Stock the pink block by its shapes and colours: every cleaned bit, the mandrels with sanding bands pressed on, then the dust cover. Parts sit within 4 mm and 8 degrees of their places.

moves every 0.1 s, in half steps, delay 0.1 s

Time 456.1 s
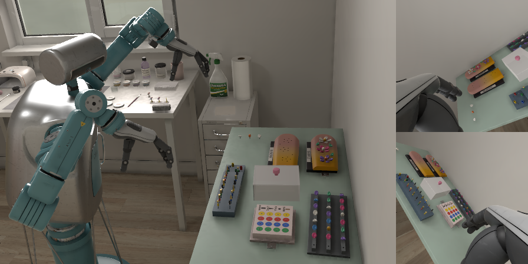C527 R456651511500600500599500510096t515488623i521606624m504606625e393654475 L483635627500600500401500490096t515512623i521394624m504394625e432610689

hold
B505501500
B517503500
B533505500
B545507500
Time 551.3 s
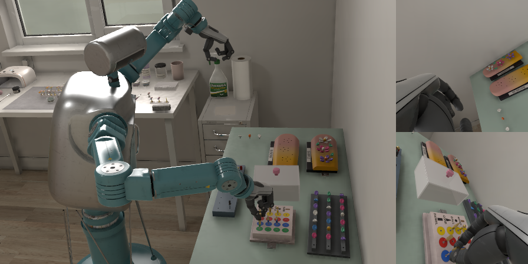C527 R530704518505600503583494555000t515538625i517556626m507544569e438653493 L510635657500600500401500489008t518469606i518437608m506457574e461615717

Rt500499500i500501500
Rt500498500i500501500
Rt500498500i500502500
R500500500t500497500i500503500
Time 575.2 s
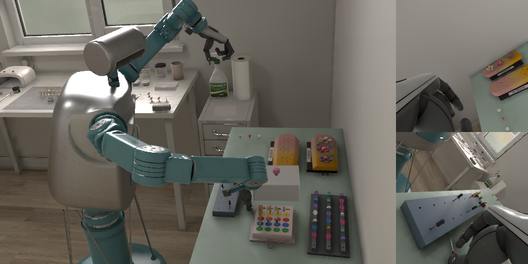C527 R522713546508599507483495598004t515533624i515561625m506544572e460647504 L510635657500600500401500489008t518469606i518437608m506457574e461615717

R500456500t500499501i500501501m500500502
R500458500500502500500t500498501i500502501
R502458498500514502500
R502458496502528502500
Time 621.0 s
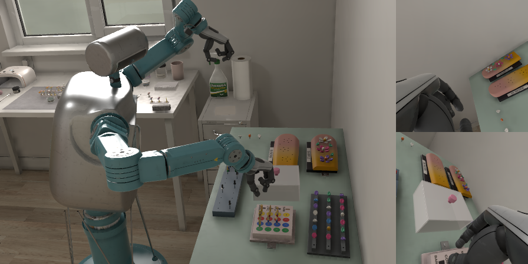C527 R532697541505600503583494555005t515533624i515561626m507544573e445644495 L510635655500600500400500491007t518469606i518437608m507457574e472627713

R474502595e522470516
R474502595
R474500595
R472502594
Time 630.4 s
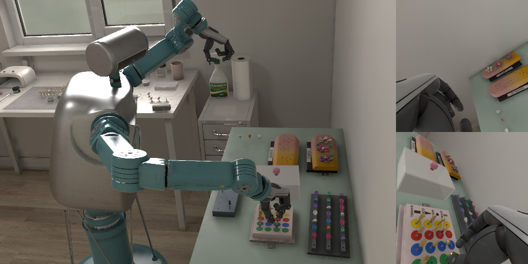C527 R540699512505600503583494555005t515532624i515561625m506543573e448645496 L510635655500600500400500491007t518469606i518437608m507457574e472627712

R462490597
R461498603
R461500603
R461500603e500498500
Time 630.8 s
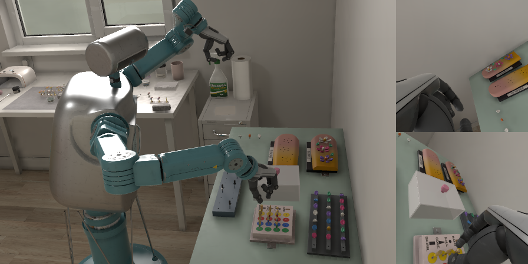C527 R532696533505600503583494555005t515532625i515562625m506543574e443645494 L510635655500600500400500491007t518469606i518437608m507457574e472627712

R461500603
R461502603
R461500603
R461500603
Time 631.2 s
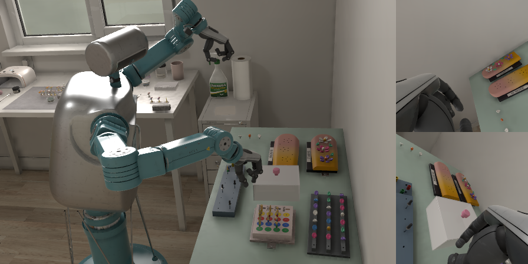C527 R524696553505600503583494555005t515532625i515562625m506543574e444642495 L510635655500600500400500491007t518469606i518437608m507457574e472627712

R460500601
R460500601
R464500596
R467502586e549466547
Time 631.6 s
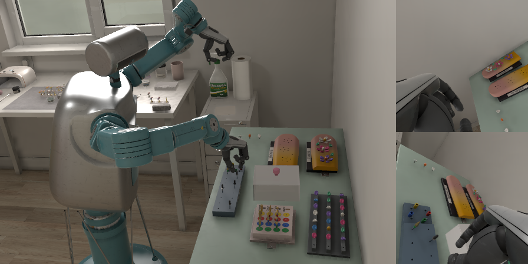C527 R516695574505600503583494555005t515532625i515562625m506543574e452631502 L510635655500600500400500491007t518469606i518437608m507457574e472627712

R475500565
R483500544
R491500525
R495500513
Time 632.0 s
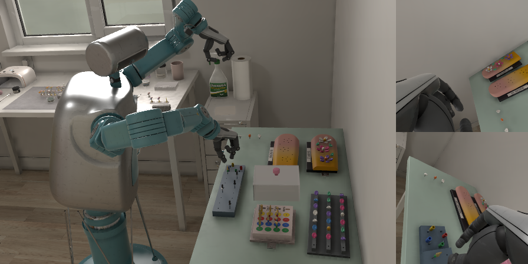C527 R510696589505600503583494555005t515532625i515562625m506543574e461624510 L510635655500600500400500491007t518469606i518437608m507457574e472627712

hold
hold
R502510500
R502520500
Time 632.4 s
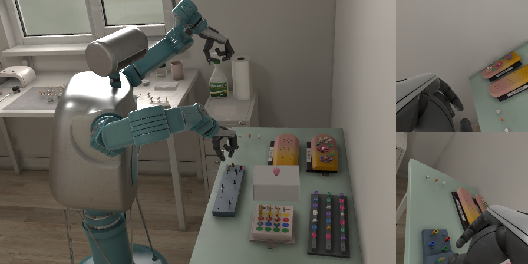C527 R510696591505600503583494555005t515532625i515562625m506543574e462624512 L510635655500600500400500491007t518469606i518437608m507457574e472627712

R502538500
R500548500
R500542500
R500528500t500503500i501497500
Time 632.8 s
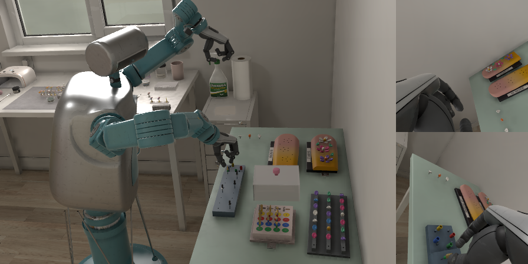C527 R510704591505600503583494555005t515532625i515562625m506543574e466629512 L510635655500600500400500491007t518469606i518437608m507457574e472627713

R500516500t500505500i501495500
R500508500t500505500
Rt499505500i500495500
Rt499505500i500495500
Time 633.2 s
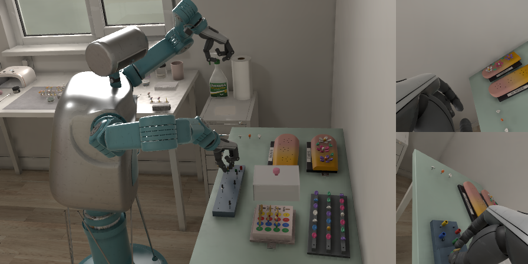C527 R510707591505600503583494555000t515536625i516558626m506543574e467630512 L510635655500600500400500491007t518469606i518437608m507457574e472627713

Rt500501500
Rt501504498i501496498m500500499
Rm500500497
R500498500t501508498i501495498
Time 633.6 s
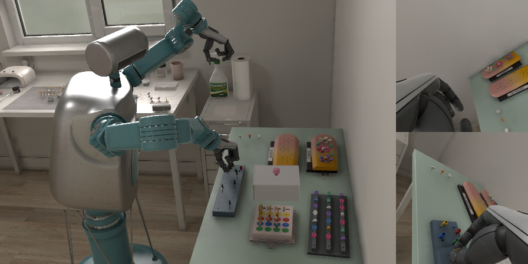C527 R510707591505600503583494555000t515537625i516555626m506543574e467630512 L510635655500600500400500491007t518469606i518437608m507457574e472627713

R500494500m500500497
R500490500
R500488500t500506499i501494499m500500498
R500484500
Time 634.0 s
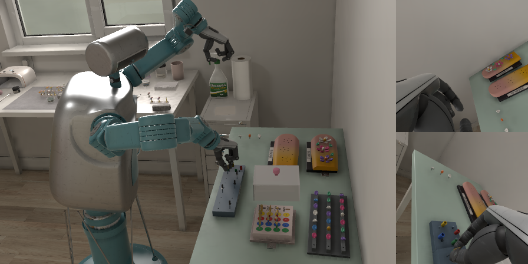C527 R510706591505600503583494555000t515539625i516556626m506543570e466629512 L510635655500600500400500491007t518469606i518437608m507457574e472627713

R500480500
R500468500
R502456496
R508444477
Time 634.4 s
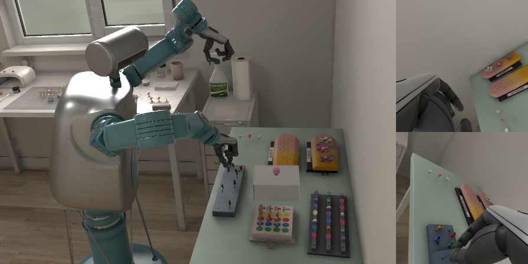C527 R510701591505600503583494555000t515539625i516556626m506543569e464626512 L510635655500600500400500491007t518469606i518437608m507457574e472627713

R515442452e448498463
R522460425e442528448
R528486404
R531500394
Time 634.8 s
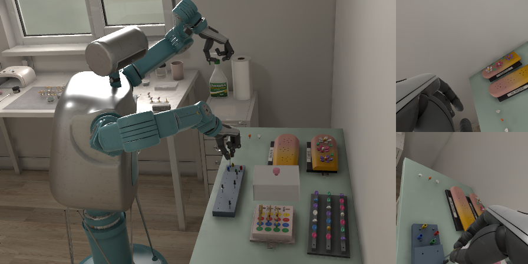C527 R513690581505600504583494555000t515539625i516556626m506543569e454626505 L510635655500600500400500491007t518469606i518437608m507457574e472627713

R533500394
R531500394
R531500394
R533502394
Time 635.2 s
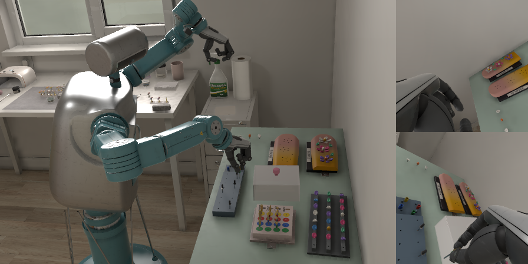C527 R519690559505600504583494555000t515539625i516556626m506543569e443640495 L510635655500600500400500491007t518469606i518437608m507457574e472627713

R533500396
R531500396
R531500394
R531500394t502506498m500500499
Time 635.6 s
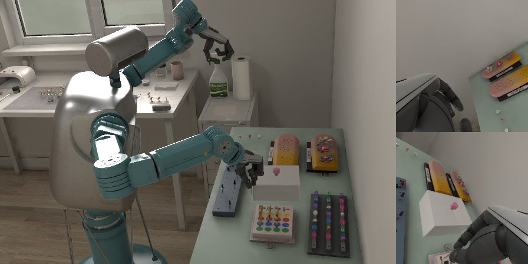C527 R526690536505600504583494555000t515539625i516556626m506543569e439648492 L510635655500600500400500491007t518469606i518437608m507457574e472627713

R531504398
R527522415
R521540435
R512544464
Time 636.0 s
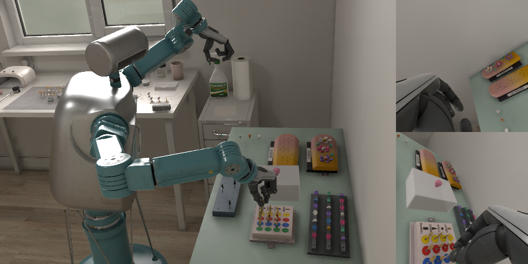C527 R532692515505600504583494555000t516539625i516556626m506543568e441647493 L510635655500600500400500491007t518469606i518437608m507457574e472627713

R505538487
R500526500
R498512502
R500504500
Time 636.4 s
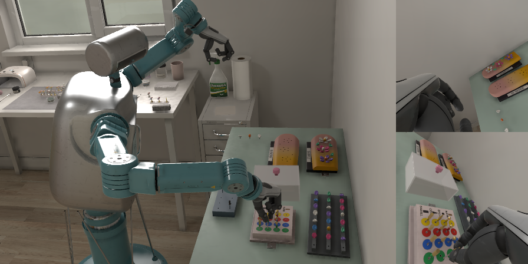C527 R534700510505600504583494555000t516539625i517556626m506543568e442648493 L510635655500600500400500491007t518469606i518437608m507457574e472627713

hold
R500500500
hold
hold
R502502504
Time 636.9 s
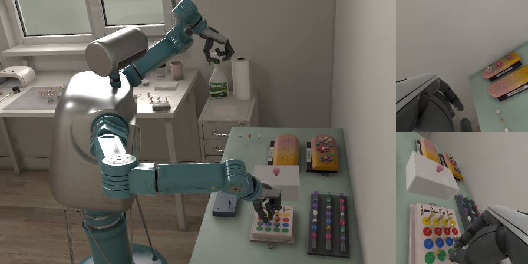C527 R534701510505600503583494555000t516539625i517556626m506543568e442648493 L510635655500600500400500491007t518469606i518437608m507457574e472627713

R503506508
R503506508
R502506504
R502504500
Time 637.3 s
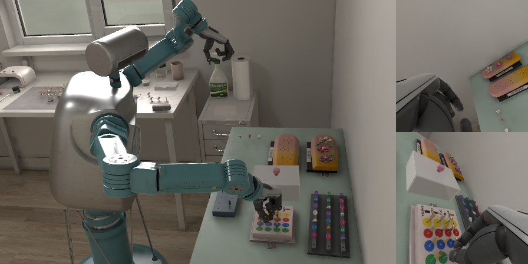C527 R534702512505600503583494555000t516539625i517556626m506543568e443647494 L510635655500600500400500491007t518469606i518437608m507457574e472627713

R502504500
R502504500
R502506500
hold
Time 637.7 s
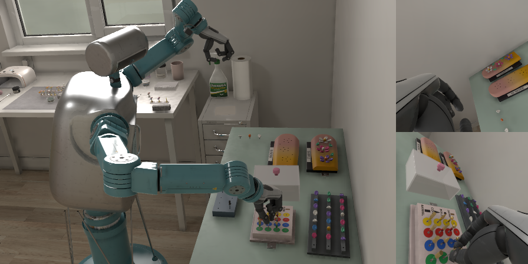C527 R535703512505600503583494555000t516539625i517556626m506543568e444647494 L510635655500600500400500491007t518469606i518437608m507457574e472627713

hold
hold
R498504500
R498510502
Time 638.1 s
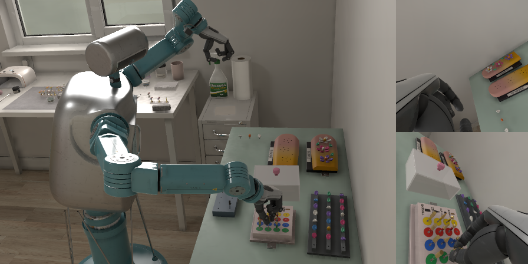C527 R535703512505600503583494555000t516539625i517556626m506543568e444647494 L510635655500600500400500491007t518469606i518437608m507457574e472627713

R498512502
R498512500t500504499i500495499
Rt500501500i500498500
R498504500t500499500i500501500
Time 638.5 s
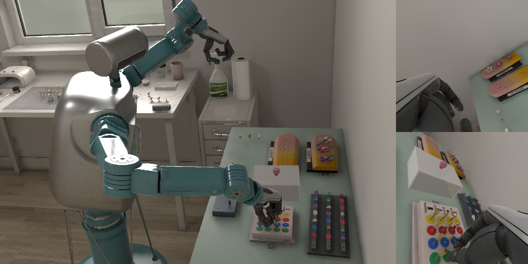C527 R534705512505600503583494555000t516538625i516556627m506543568e443648494 L510635655500600500400500491007t518469606i518437608m507457574e472627713

Rt500499500
Rt500498500i500502500
Rt500498499i499507500
Rt500495499i499510499m500500501
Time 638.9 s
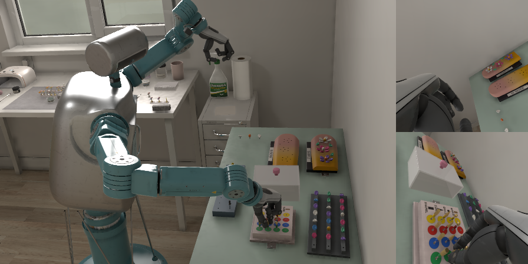C527 R534705512505600503583494555000t515535625i517554626m506543568e443648494 L510635655500600500400500491007t518469606i518437608m507457574e472627713

Rt500495499i498514499m500500503
R500492500t500497500i500505498m500500504
R500480500i500501499m500499503
R496460504t500501500i500497500m500500502
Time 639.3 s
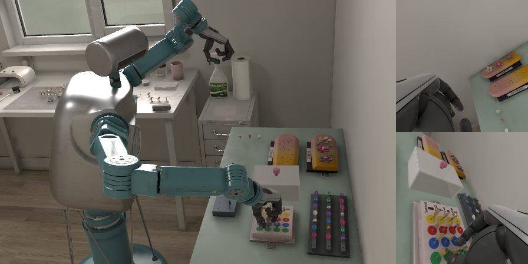C527 R534704512505600503583494555008t515531624i516564625m506543571e443648494 L510635655500600500400500491007t518469606i518437608m507457574e472627713

R489444511i500497500m500500502
R470452535
R446476562
R434492577
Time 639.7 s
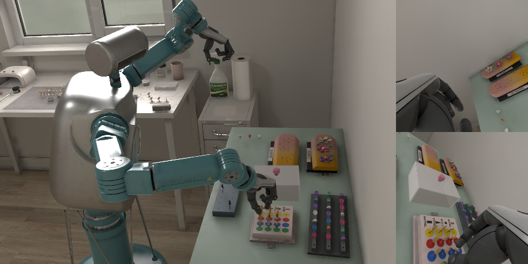C527 R528695519505600503583494555005t515532624i516561625m506543574e437653491 L510635655500600500400500491007t518469606i518437608m507457574e472627713

R430498580e461578492
R434500575
R439502569
R451500553
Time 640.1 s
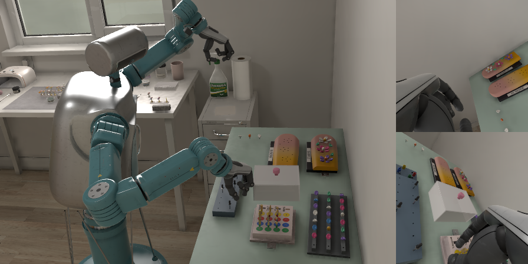C527 R515695534505600503583494555005t515532624i516561625m506543574e431665490 L510635655500600500400500491007t518469606i518437608m507457574e472627713

R468500536
R482500522
R491500511
R496500504
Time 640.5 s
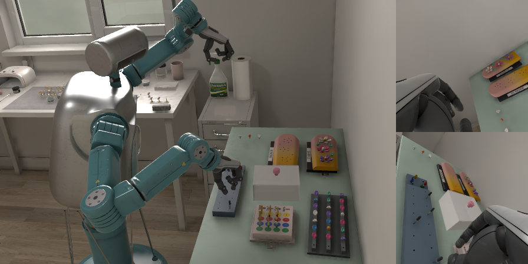C527 R509695541505600503583494555005t515532624i516561625m506543574e428670491 L510635655500600500400500491007t518469606i518437608m507457574e472627713

hold
hold
R500510500
R500522500
R500538500
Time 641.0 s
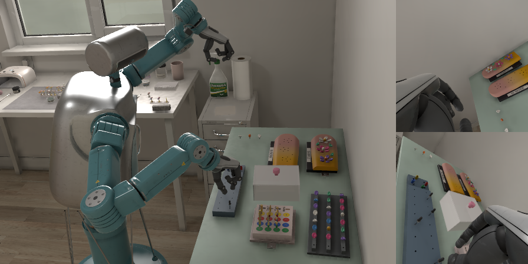C527 R509695541505600503583494555005t515532624i516561625m506543574e428670491 L510635655500600500400500491007t518469606i518437608m507457574e472627713

R500548500
R500542500
R500528500t500503500i500498500
R500516500t500505500i500496500
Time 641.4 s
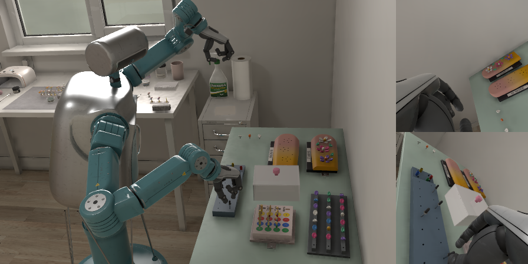C527 R509704541505600503583494555005t515532624i516561625m506543574e426674491 L510635655500600500400500491007t518469606i518437608m507457574e472627713

R500508500i500495500
Rt500505500i501495500
Rt500505500i501495500
Ri501495500
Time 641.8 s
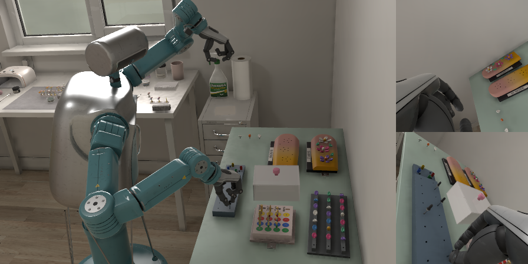C527 R509706541505600503583494555000t515537625i516556626m506543574e426675492 L510635655500600500400500491007t518469606i518437608m507457574e472627713

Rt500502499i500497499
Rt500503498i500496498m500500498
R500498500m500500497
R500494500t501506499i501495499m500500497
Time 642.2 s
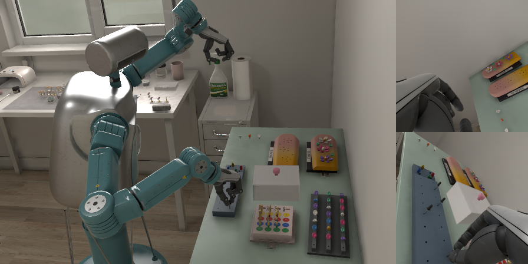C527 R509706541505600503583494555000t515538624i516555625m506543573e426675492 L510635655500600500400500491007t518469606i518437608m507457574e472627713

R500490500m500500497
R500488500
R500484500
R500480500
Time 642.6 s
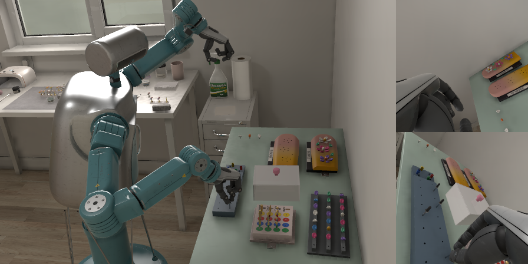C527 R509704541505600503583494555000t515539625i516555626m506543569e426674491 L510635655500600500400500491007t518469606i518437608m507457574e472627713

R500470500
R504458498
R519446492
R540444484
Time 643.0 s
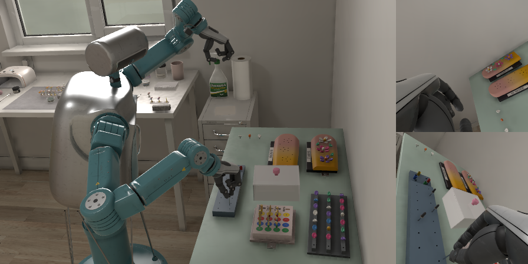C527 R509698541505600503583494555000t515539625i516555626m506543569e428672491 L510635655500600500400500491007t518469606i518437608m507457574e472627713

R566464475
R583486469
R593498464e552402517
R595502464e561418528
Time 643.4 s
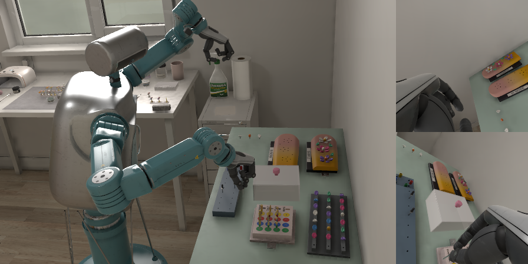C527 R522690536504600503583495555000t516539625i516555626m506543569e436653491 L510635655500600500400500491007t518469606i518437608m507457574e472627713

R595502464e574438536
R591504464
R575524472
R558542480
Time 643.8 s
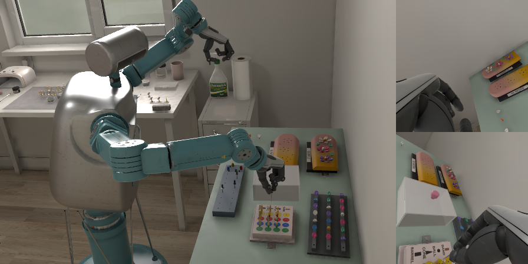C527 R544690528504600504583495555000t516539625i516555626m506543569e454638500 L510635655500600500400500491007t518469606i518437608m507457574e472627713

R531544489
R510536495
R500522498
R498514498
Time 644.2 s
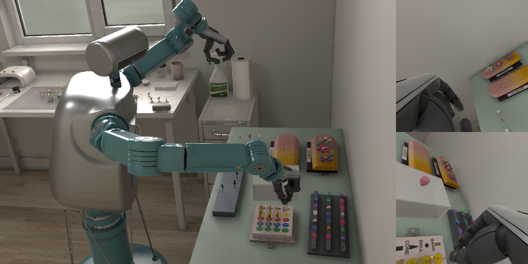C527 R550698526504600503583494555000t516539625i516555626m506543569e459640502 L510635655500600500400500491007t518469606i518437608m507457574e472627713

hold
hold
hold
R500500502
R500502504
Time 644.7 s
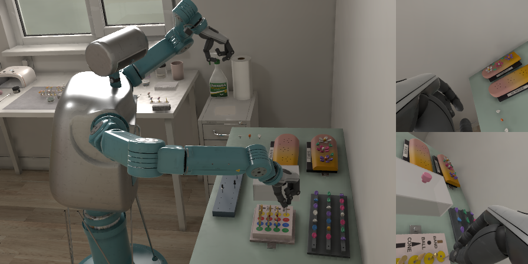C527 R549700525505600503583494555000t516539625i516555626m506543569e459641502 L510635655500600500400500491007t518469606i518437608m507457574e472627713

R499504508
R501506508
R502504504
R502504502
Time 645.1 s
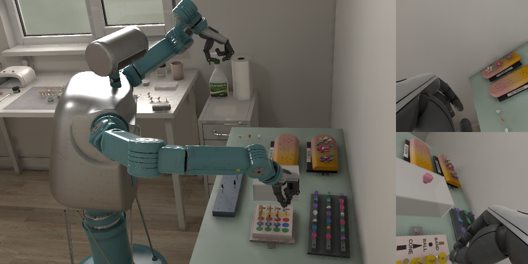C527 R549700527505600503583494555000t516539625i516555626m506543569e459641502 L510635655500600500400500491007t518469606i518437608m507457574e472627713

R502506500
R502506500
R502504500
R500502500
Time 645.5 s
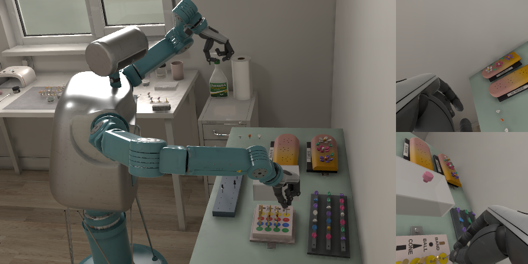C527 R550702527505600503583494555000t516539625i516555626m506543569e459641502 L510635655500600500400500491007t518469606i518437608m507457574e472627713

hold
hold
R500502500
R500506500
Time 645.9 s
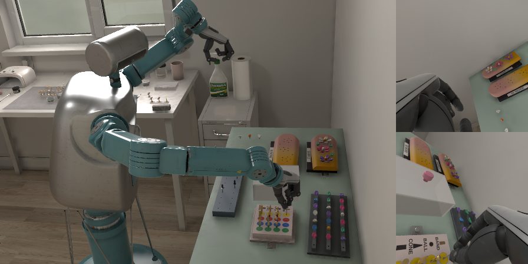C527 R550702527505600503583494555000t516539625i516555626m506543569e459641502 L510635655500600500400500491007t518469606i518437608m507457574e472627713

R498510500
R498512500
R498512500t500504499i500496499m500500499
R500508500t500501500i500499500
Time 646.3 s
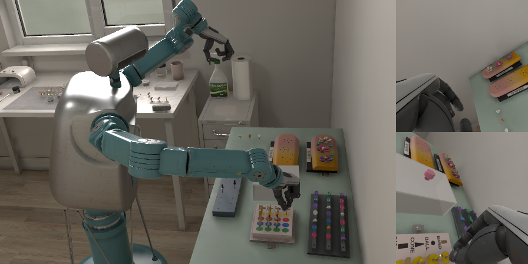C527 R550704527505600503583494555000t516539625i516555626m506543569e460642502 L510635655500600500400500491007t518469606i518437608m507457574e472627713

Rt500499500i500501500m500500501
Rt500499500i500501500m500500501
Rt500498500i500502500
Rt500497500i500503500
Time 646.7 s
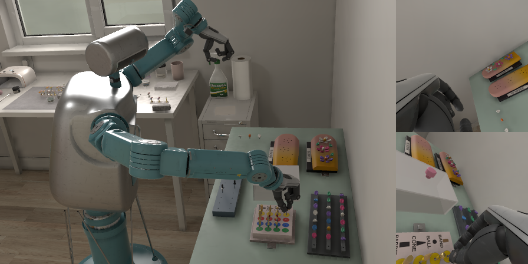C527 R550705527505600503583494555000t515537625i516556626m506543570e460642502 L510635655500600500400500491007t518469606i518437608m507457574e472627713

Rt500495499i499505499
Rm500500502
R500492500
R500482500m500500502
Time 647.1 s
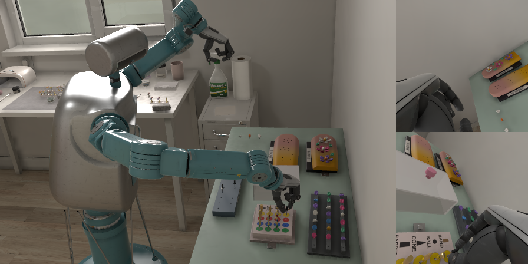C527 R550705527505600503583494555004t515533624i515560625m506543571e460642502 L510635655500600500400500491007t518469606i518437608m507457574e472627713

R496464504m500500502
R489450511m500500502
R471456533m500500502
R452478555
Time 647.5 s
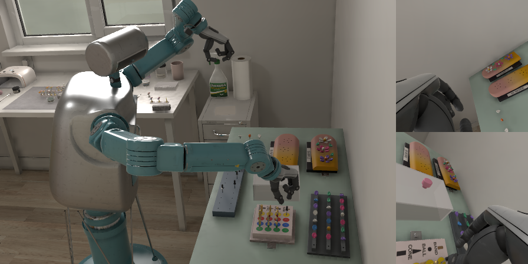C527 R547696530505600503583494555005t515532624i515562626m506543573e456639501 L510635655500600500400500491007t518469606i518437608m507457574e472627713

R441492569
R439498573
R437500573
R437500573
